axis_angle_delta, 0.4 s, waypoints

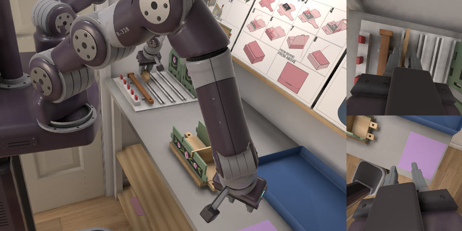R 406 -427 184, 40 30 -87, 60 -80 0, 34. L 429 510 66, -6 50 -87, 99 11 0, 26. Base. Camera 54 -876 734, 30 79 -53, 95 -32 7

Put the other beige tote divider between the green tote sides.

right position: 0.0 0.0 0.0
left position: -0.1 0.0 -1.7; rotation: 0.01 -0.90 -0.43 0.3
base: 0.0 0.0 0.0
